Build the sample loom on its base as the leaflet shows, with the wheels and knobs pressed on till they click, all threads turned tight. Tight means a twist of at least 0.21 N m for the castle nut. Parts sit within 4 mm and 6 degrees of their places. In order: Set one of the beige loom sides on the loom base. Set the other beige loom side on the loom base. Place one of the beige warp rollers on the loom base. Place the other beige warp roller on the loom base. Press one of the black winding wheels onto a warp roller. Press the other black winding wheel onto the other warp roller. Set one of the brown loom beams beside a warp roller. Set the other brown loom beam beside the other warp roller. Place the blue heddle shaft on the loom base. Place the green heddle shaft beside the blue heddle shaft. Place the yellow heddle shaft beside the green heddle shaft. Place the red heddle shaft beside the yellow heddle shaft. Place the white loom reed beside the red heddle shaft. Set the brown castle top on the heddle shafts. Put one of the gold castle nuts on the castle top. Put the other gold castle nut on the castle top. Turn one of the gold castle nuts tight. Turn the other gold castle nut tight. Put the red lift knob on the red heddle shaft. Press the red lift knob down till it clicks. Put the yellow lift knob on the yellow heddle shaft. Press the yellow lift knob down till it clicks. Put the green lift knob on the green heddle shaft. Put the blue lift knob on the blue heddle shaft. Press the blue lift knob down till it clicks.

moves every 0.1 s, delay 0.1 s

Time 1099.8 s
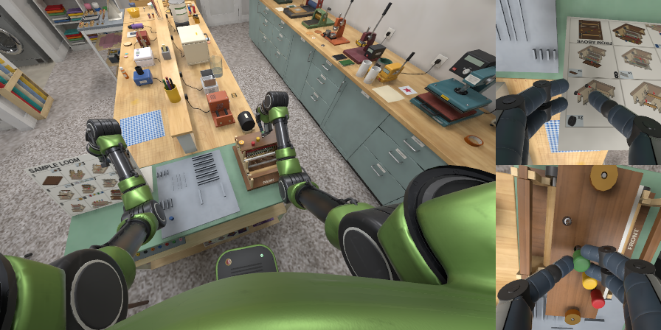C558 R521664403504600496554495416008t500488644i512511646m488513646e544637311 L354661355490598514405494469022t500520645i512481647m488481647e417639283

R502507499
hold
hold
hold
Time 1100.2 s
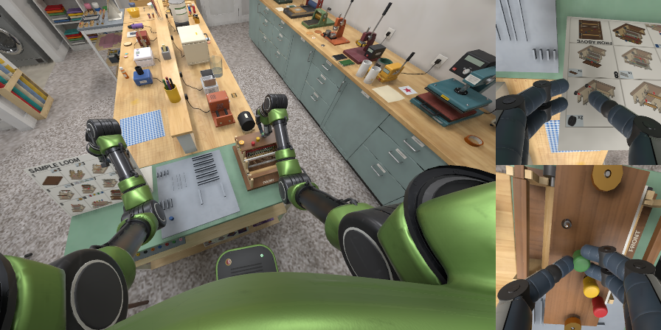C558 R521666403504600496554494416008t500488644i512511646m488513646e544638310 L354660355490598514405494469022t500520645i512481647m488481647e417639283

hold
Rt500516493m500482491
Rt500520491i500482492m500479489
R501503499t500526486i500477489m500474486
R501507499t500527485m500474486
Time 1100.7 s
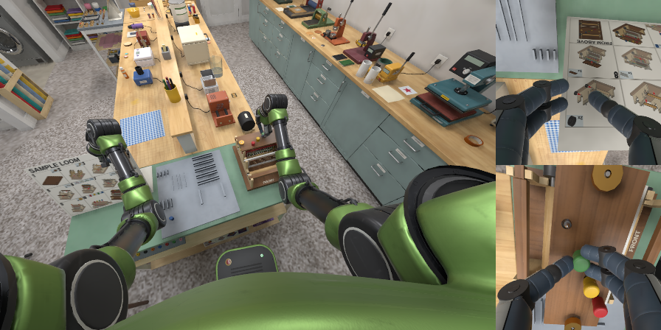C558 R521666403504600496554494416007t500487644i512511646m488513646e544638310 L354661355490598514405494469022t500520645i512481647m488481647e417639283

R501511498
R501515498i500478489
R501515498t500527485
hold
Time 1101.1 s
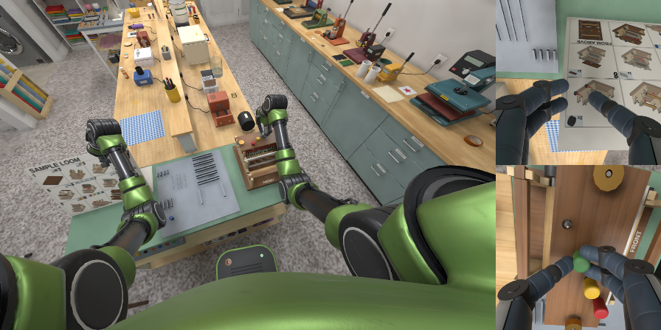C558 R521667404504600497554495416006t500488644i512510646m488512645e544638311 L354660355490598514405494469022t500520645i512481647m488481647e417639284

Rt500529483i500477488m500477489
hold
hold
hold
